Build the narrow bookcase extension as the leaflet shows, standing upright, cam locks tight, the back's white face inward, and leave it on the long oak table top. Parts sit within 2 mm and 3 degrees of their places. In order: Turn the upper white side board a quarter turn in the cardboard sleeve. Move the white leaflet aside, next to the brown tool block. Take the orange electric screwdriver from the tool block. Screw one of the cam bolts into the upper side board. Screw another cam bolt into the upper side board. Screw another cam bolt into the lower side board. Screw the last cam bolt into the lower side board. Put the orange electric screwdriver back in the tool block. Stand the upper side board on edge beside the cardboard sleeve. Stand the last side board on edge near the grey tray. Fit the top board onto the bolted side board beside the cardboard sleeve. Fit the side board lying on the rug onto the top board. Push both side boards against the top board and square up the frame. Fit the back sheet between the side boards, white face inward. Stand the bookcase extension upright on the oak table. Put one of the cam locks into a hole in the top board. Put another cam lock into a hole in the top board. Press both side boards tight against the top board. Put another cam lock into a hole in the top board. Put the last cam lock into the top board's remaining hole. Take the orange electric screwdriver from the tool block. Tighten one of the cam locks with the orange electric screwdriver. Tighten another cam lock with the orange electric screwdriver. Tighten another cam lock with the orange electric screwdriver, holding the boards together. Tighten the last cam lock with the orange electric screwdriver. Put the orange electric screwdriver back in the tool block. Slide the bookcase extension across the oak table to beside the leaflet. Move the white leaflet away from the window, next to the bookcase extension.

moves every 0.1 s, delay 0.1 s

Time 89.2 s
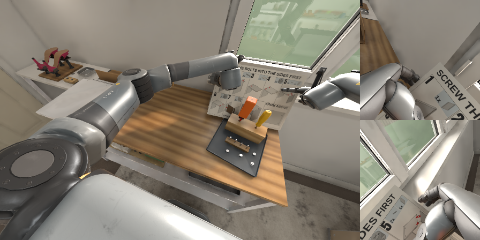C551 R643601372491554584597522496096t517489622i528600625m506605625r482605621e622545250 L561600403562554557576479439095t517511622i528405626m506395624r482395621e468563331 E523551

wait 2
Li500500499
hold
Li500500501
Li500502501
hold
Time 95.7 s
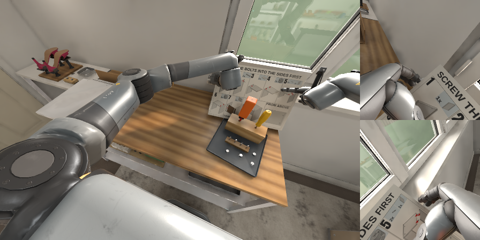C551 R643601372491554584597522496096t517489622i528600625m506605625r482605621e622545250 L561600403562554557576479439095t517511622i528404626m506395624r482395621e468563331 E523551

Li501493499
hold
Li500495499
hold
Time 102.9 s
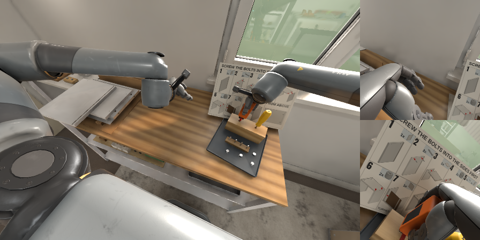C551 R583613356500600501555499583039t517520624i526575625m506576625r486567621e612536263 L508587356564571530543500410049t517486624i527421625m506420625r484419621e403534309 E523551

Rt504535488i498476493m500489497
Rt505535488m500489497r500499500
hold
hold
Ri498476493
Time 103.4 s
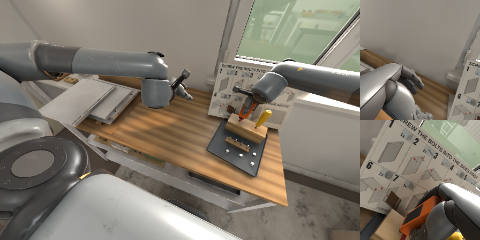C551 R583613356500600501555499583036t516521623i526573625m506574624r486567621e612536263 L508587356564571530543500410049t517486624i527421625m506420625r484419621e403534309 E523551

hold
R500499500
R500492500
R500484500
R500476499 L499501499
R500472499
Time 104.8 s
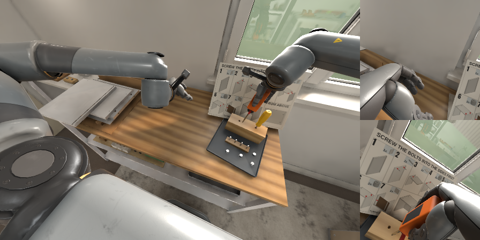C551 R584592347500600501566499576036t517521623i526573625m506574625r486566621e615526254 L508588356564571530543500410049t517486624i527421625m506420625r484419621e403534308 E523551

R504505460500517500500
R504506461500516500500
R504508465499514500500
R503510472499512500500
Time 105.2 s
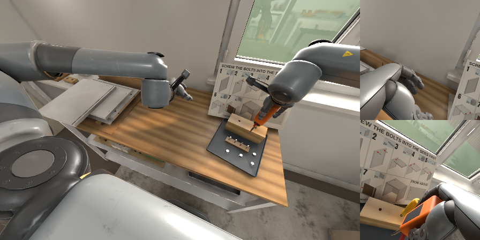C551 R586594330500600502582499558036t517521623i526573625m506574625r486566621e618523247 L508588356564571530543500410049t517486624i527421625m506420625r484419621e403534309 E523551

R502513483
R501514494
R500510499
R500504500500501500500
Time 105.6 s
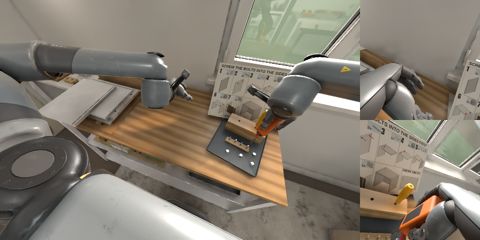C551 R587599322500600501587499549036t517521623i526573625m506574625r486566621e619524245 L508588356564571530543500410049t517486624i527421625m506420625r484419621e403534309 E523551

hold
hold
hold
hold
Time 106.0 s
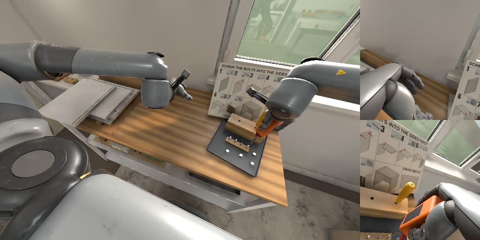C551 R587600322500600501588499548036t517521623i526573625m506574625r486566621e619525245 L508588356564571530543500410049t517486624i527421625m506420625r484419621e403534309 E523551

R498501502498500499500
R497502504497500499500
R498504503
R499507501499500500500
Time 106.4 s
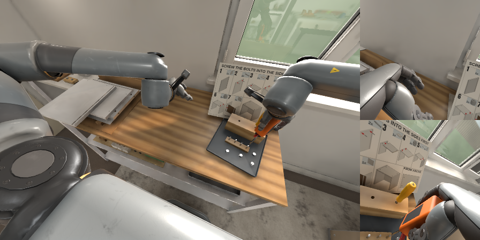C551 R586601323501600499588500548036t517521623i526573625m506574625r486566621e618525247 L508588356564571530543500410049t517486624i527421625m506420625r484419621e403534309 E523551

R500508500
R500507500
R500504499
hold
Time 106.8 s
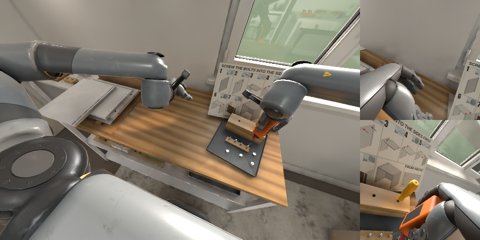C551 R586604323501600498588500548036t517521623i526573625m506574625r486566621e618526249 L508588356564571530543500410049t517486624i527421625m506420625r484419621e403534309 E523551

hold
hold
R500492500
R500482500
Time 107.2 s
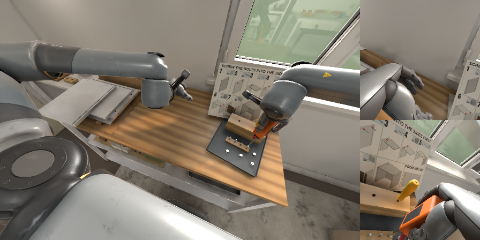C551 R586603323501600498588500548036t517521623i526573625m506574625r486566621e618526249 L508588356564571530543500410049t517486624i527421625m506420625r484419621e403534309 E523551

R500475500
R500472499
R504466498500501500500
R509462497500502500500
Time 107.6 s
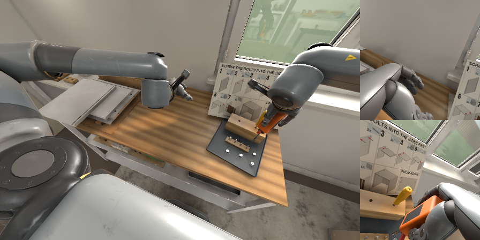C551 R587592323501600498588500548036t517521623i526573625m506574625r486566621e618523246 L508588356564571530543500410049t517486624i527421625m506420625r484419621e403534309 E523551

R517460496500504500500
R525462494500506500500e501487478
R535476491500509500500
R543493489500511500500
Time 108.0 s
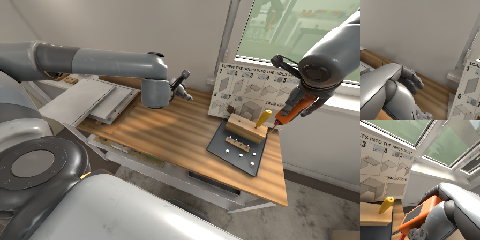C551 R595576321501600499591500541036t517521623i526573625m506574625r486566621e619518238 L508588356564571530543500410049t517486624i527421625m506420625r484419621e403534309 E523551

R543505489499511500500
R538507491500509500500
R528506494500507500500
R517504495500505499500
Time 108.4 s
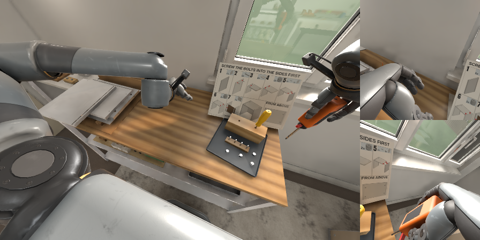C551 R613577317500600498596501527036t517521623i526573625m506574625r486566621e621520229 L508588356564571530543500410049t517486624i527421625m506420625r484419621e403534308 E523551

R508502497
hold
R500500500
hold
R498500500
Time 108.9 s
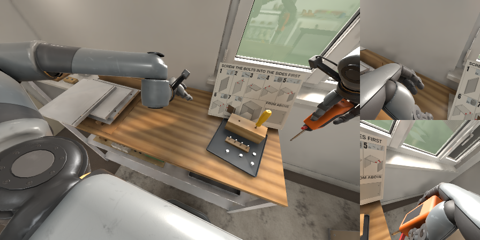C551 R616578316501600498597500524036t517521623i526573625m506574625r486566621e622521227 L508588356564571530543500410049t517486624i527421625m506420625r484419621e403534309 E523551

R492503502500498500500
R484507504500496500500
R476512505500494500500
R469515507500492500500
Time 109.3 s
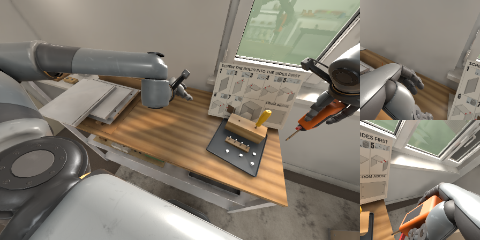C551 R612580317501600498596500528036t517521623i526573625m506574625r486566621e622521229 L508587356564571530543500410049t517486624i527421625m506420625r484419621e403534309 E523551

R464517509500491500500e495497519
R461518509500491500500
R461519509500491500500
R464520508500491501500
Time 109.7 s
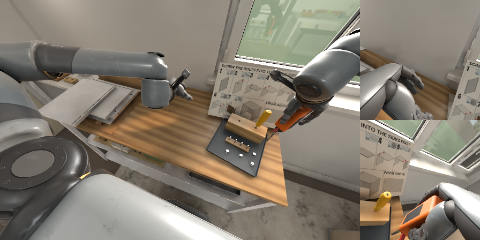C551 R596588321501600498591500540036t517521623i526573625m506574625r486566621e620521237 L508588356564571530543500410049t517486624i527421625m506420625r484419621e403534309 E523551

R474521506500493501500
R485522503500496500500
R494520501
R498515500
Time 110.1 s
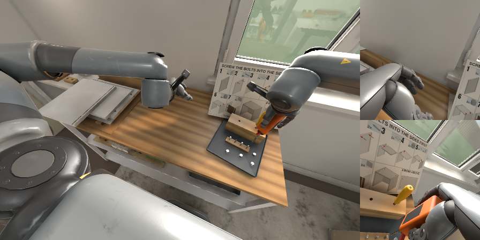C551 R586597323501600498588500548036t517521623i526573625m506574625r486566621e618523246 L508588356564571530543500410049t517486624i527421625m506420625r484419621e403534309 E523551

R500508499
hold
R500500500
hold
hold
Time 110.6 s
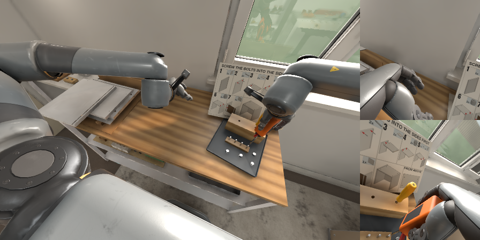C551 R586600323501600498588500548036t517521623i526573625m506574625r486566621e618525248 L508588356564571530543500410049t517486624i527421625m506420625r484419621e403534309 E523551

R499502500
R499504500t504534488m500488496
R500506500
R500506500
R500506500
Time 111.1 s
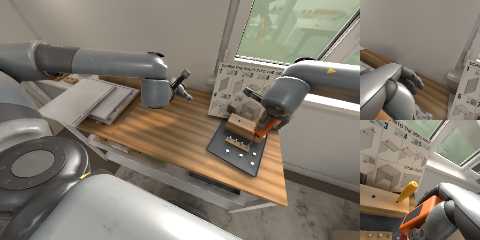C551 R586602324501600498588500548036t517521623i526573625m506574625r486566621e618526248 L508588356564571530543500410049t517486624i527421625m506420625r484419621e403534309 E523551

R500506500
hold
hold
hold
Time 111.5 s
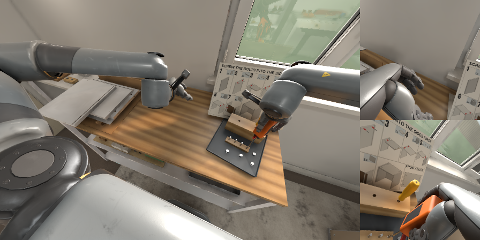C551 R586604324501600498588500548036t517521623i526573625m506574624r486566621e618526249 L508587356564571530543500410049t517486624i527421625m506420625r484419621e403534309 E523551

hold
R500499500
R500497500
R500493500
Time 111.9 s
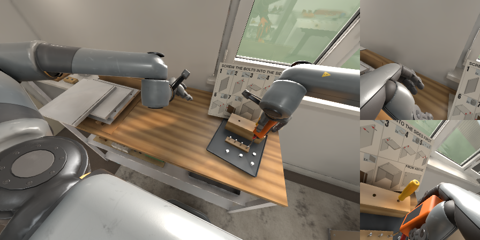C551 R586604324501600498588500548036t517521623i526573625m506574625r486566621e618526249 L508588356564571530543500410049t517486624i527421625m506420625r484419621e403534309 E523551

R500490500
R500488499
R499489499
R499493500
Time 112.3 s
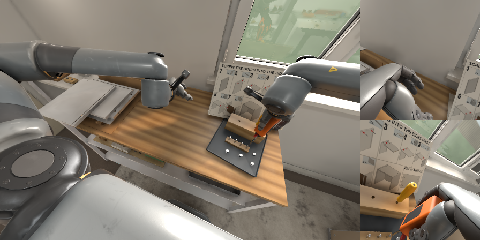C551 R586600323501600498588500548036t517521623i526573625m506574625r486566621e618525248 L508588356564571530543500410049t517486624i527421625m506420625r484419621e403534309 E523551

hold
hold
hold
R499504500
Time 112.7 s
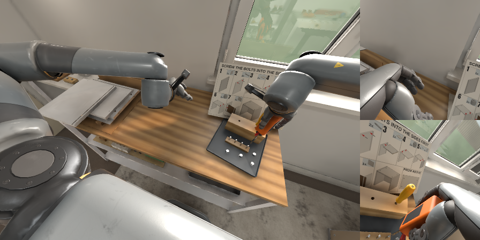C551 R586598324501600498588500548036t517521623i526573625m506574625r486566621e618524247 L508588356564571530543500410049t517486624i527421625m506420625r484419621e403534308 E523551

R499508501
R500509501
R500508501
R500505500
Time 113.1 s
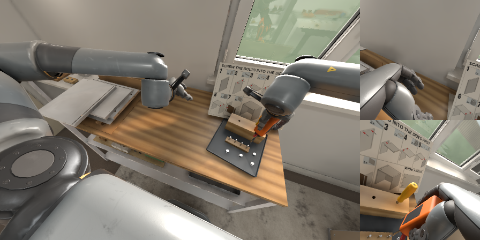C551 R586601324501600498588500548036t517521623i526573625m506574625r486566621e618526248 L508588356564571530543500410049t517486624i527421625m506420625r484419621e403534308 E523551

hold
hold
R499501499
R499502499
R500503500
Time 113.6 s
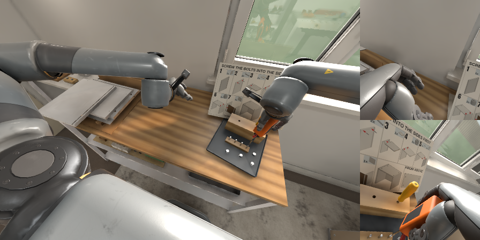C551 R586602324501600498588500548036t517521623i526573625m506574625r486566621e618526249 L508588356564571530543500410049t517486624i527421625m506420625r484419621e403534309 E523551

R500503500t506534489
R500503500
R500503499
hold
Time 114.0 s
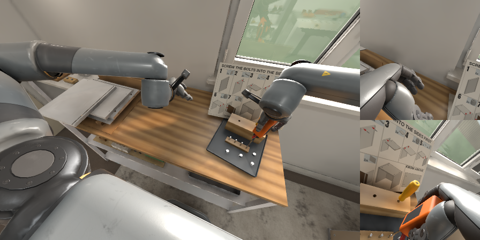C551 R586604324501600498588500548036t517521623i526573625m506574624r486566621e618527249 L508588356564571530543500410049t517486624i527421625m506420625r484419621e403534309 E523551

hold
hold
R499501501
R498501502e498496502
